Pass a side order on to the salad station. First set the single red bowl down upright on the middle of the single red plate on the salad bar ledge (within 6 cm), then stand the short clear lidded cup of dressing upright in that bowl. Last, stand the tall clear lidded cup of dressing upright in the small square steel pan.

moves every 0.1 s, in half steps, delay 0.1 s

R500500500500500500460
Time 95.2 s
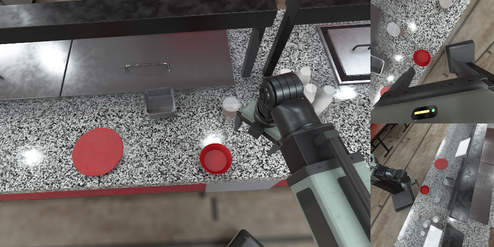C564 R545676318500600500574500433110e552609293

R499500503502496504460
R498500505503490507460
R497498508505484513500
R496496510507478517460
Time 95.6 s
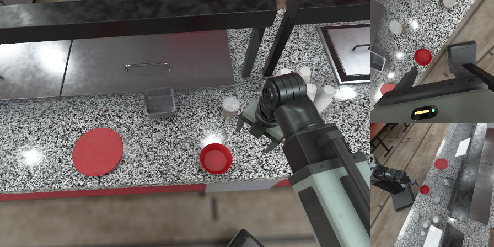C564 R545675319494600502578506438070e555609293

R495494513510474519460
R495492513513474521463
R495488513513474521500
R495486513515472520500
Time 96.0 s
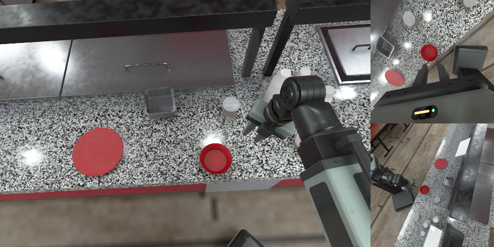C564 R544674322478597508587523456028e563609291

R493484514517472519500
R495480513518474521500
R495478513518474521500
R495476515519474518500
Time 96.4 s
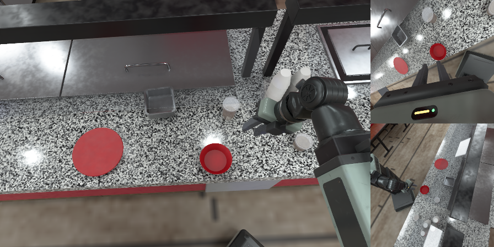C564 R542670325461591514589541479028e571609290

R493474514520476517500
R495472513520476517500
R495468513523478518500
R495466515525478518500
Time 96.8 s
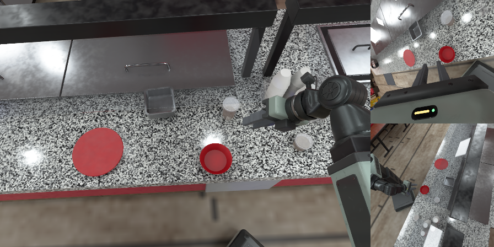C564 R541664327448583519585553501028e576609290

R495466513524478516500
R495464513524478516500
R495460513527480517500
R497458512529480516500
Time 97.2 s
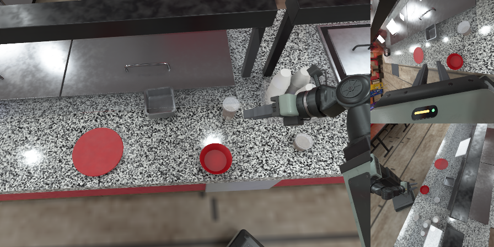C564 R540656331433570525574561528028e584609289

R497456512529482516500
R495454515529482516500
R495454513528484514500
R496458510525488513500
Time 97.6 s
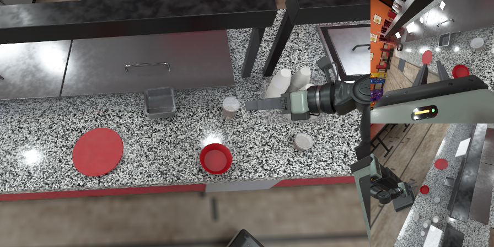C564 R539647333423558528563560549028e589609289

R497464508520490511500
R499474507517492508500
R500484504510496504500
R501490502
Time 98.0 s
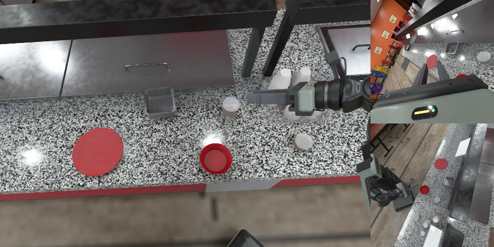C564 R539641335418548530555556562028e592609290

R500494500501500502500
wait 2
R500500500
R500502500
R500506500e500506500
R500512500e500514500
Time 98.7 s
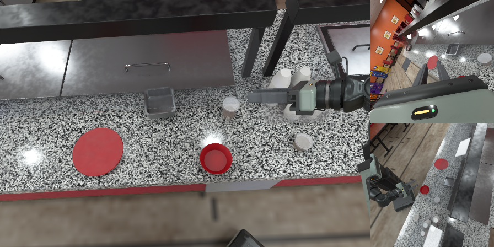C564 R539640335417547530555556562028e592609290

R500520500e500522500
R500526500e500528500
R500532500e500534500
R500538500e500538500
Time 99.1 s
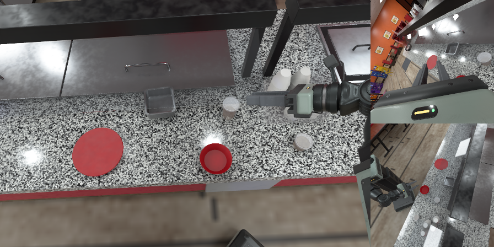C564 R539644335417547530555556562028e592613290

R500544500e498542501
R500550500e498542501
R500556500e496544502
R500552500e498542501
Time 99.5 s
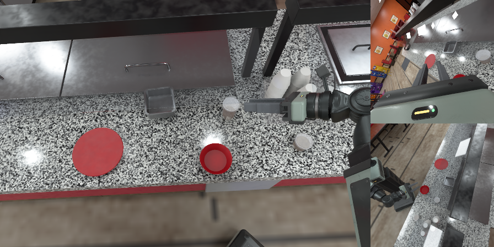C564 R539655335418548530555556562028e592624290

R500548500e500542500
R502548499e500542500
R500550500e500542500
R500548500e498542501
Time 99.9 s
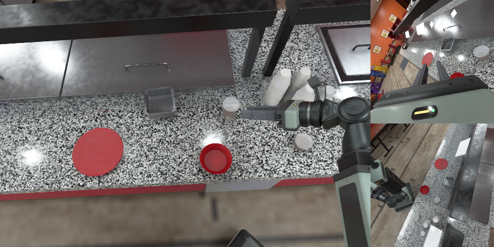C564 R539664335418548530555556562028e592632290

R500546500e500542500
R500546500e500542500
R500548500e500542500
R500548500e500542500
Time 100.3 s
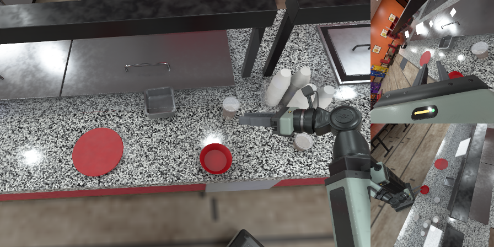C564 R539674335418548530555556562028e592642290

R500548500e500544500
R500548500e500542500
R500550500e500544500
R500550500e500542500
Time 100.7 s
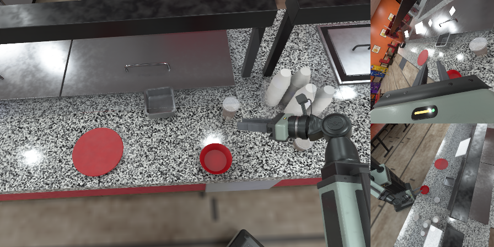C564 R539684335418548530555556562028e592652290

R500546500e500542500
R500546500e500542500
R502548499e500542500
R502548499e500542500
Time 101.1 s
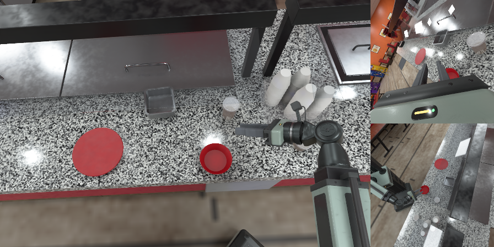C564 R539694335418548530555556562028e592662290

R500548500e500542500
R500548500e498542501
R500548500e500542500
R500546500e500542500
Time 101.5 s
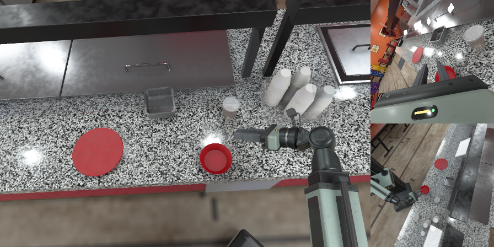C564 R539705335418549530555556562028e592672290

R500548500e498542501
R500550500e498542501
R500548500e500542500
R500548500e500542500
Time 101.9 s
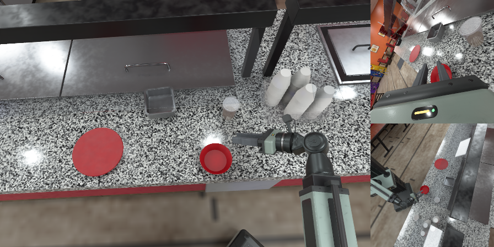C564 R539716335418549530556556562028e592684290

R500548500e500544500
R500548500e500542500
R500548500e500542500
R500548500e500542500
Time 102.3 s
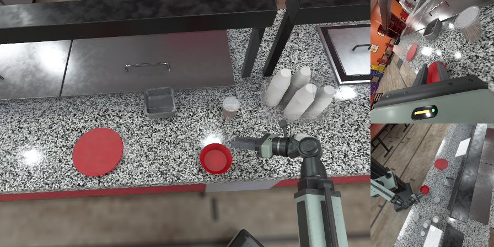C564 R539726335418549530556556562028e592694290

R500546500e500542500
R500542500e502544499
R500536500e504544498
R500530500e502534499
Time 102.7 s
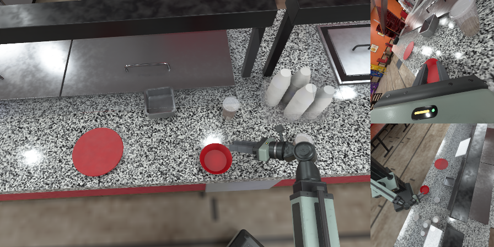C564 R539734335418548530555556562028e592702290

R500522500e502524499
R500512500e500514500
R500506500e500508500
hold
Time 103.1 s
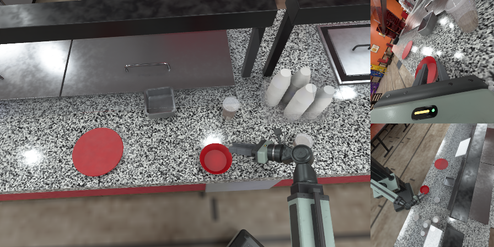C564 R539739335417547530555556562028e592708290

hold
hold
R494512500498500494500
R486524504495500489500
R481532506494502485500
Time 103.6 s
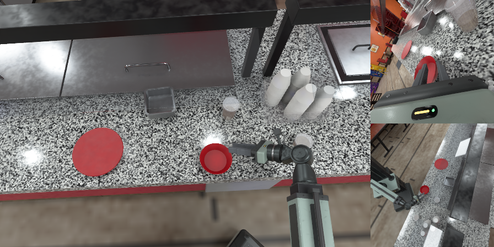C564 R538741335418549530555556562028e591708290

R478534505493502483500
R480532504494500485500
R482528503495500487500
R484522504497500488500
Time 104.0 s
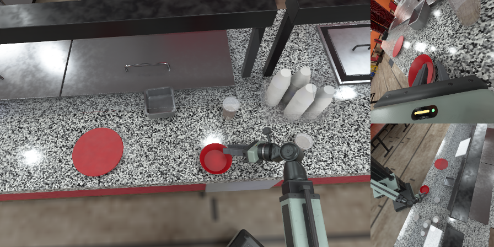C564 R534747336424559528562552559028e584708292

R486516504499500492500
R493510503498500494500
R496506502
R498504501499500498500
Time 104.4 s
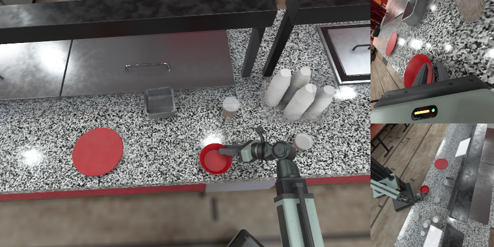C564 R531751337428564527565549558028e580708294

hold
hold
R500500500500500500472
hold
hold
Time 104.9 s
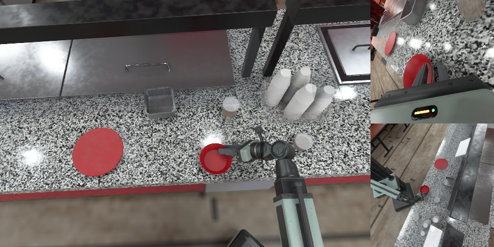C564 R531752337429565526566549557028e579708294

hold
hold
hold
hold
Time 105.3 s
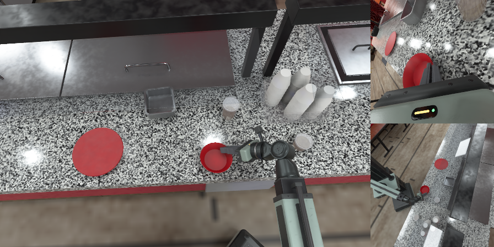C564 R531751337428565526566549557003e579708294

hold
R500496500
R500482500e499482498
R500466500e500468500
R500460500e500460500
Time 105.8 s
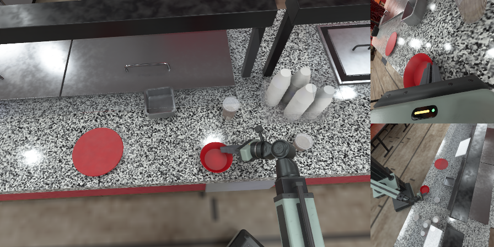C564 R531749337429565526566549557003e579706294

R500466500e500466500
R500480500e500482500
hold
hold
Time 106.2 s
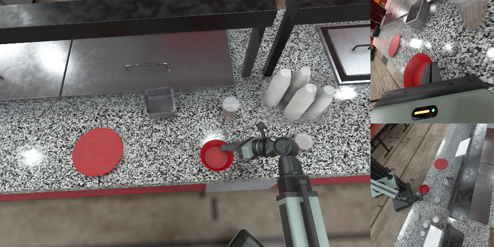C564 R531743337429565526566549557003e579699294

R478500500501502502500
R453498502500504500500
R431500505500504500500
R416498507500506500500
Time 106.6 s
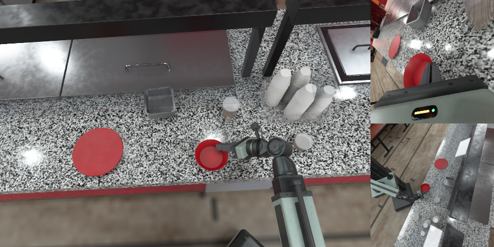C564 R521743338429565528567549556003e571700294

R405500507500508500500
R400498505503506501500
R398498506503506501500
R398498506501508502500
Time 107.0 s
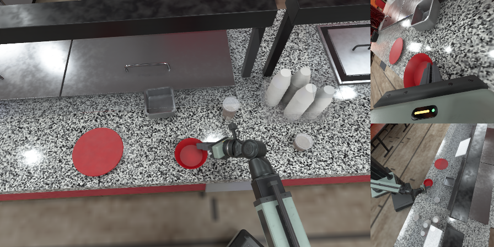C564 R502744339431565532570548553003e557700294

R399496508500508500500
R399498508500506500500
R397498507500506500500
R398498506501506502500
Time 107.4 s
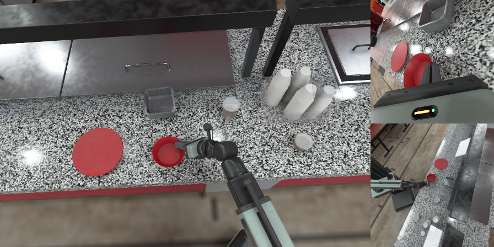C564 R480743341433566535573548549003e537699294

R398498506501506502500
R399498508501508502500
R397498509502508499500
R399498508502506499500
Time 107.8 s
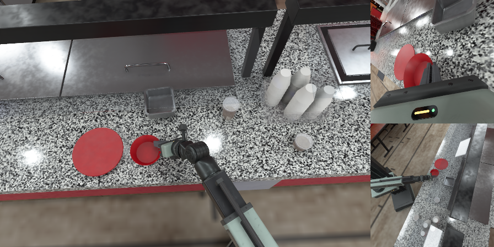C564 R457743343436566539576547545003e516699295

R398498506501506502500
R397498507501506502500
R397498507500506500500
R398500506500508500500
